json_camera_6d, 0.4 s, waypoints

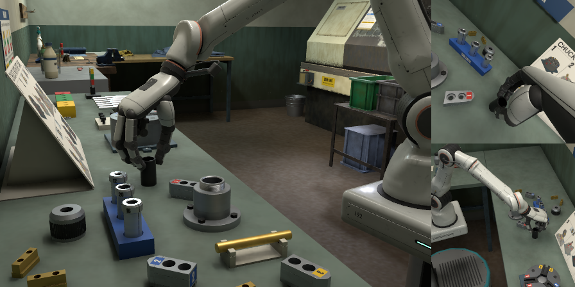R -153 34 976, -1 96 28, -83 15 -53, 28, tips 21 42 176, 34 90 178, 9 91 177, -14 57 91, -30 56 82. Camera 364, 1 -96 -27
{"arm": {"position": [-0.153, 0.034, 0.976], "rotation": [0.550, 0.238, -0.800, -0.835, 0.147, -0.530], "gripper": 0.028, "thumb": [0.021, 0.042, 0.176], "index": [0.034, 0.090, 0.178], "middle": [0.009, 0.091, 0.177], "ring": [-0.014, 0.057, 0.091], "little": [-0.030, 0.056, 0.082]}}

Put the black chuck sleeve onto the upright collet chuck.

{"arm": {"position": [-0.151, 0.014, 0.968], "rotation": [0.540, 0.236, -0.808, -0.841, 0.139, -0.522], "gripper": 0.013, "thumb": [0.023, 0.058, 0.172], "index": [0.032, 0.081, 0.175], "middle": [0.008, 0.084, 0.174], "ring": [-0.014, 0.058, 0.084], "little": [-0.030, 0.057, 0.077]}}
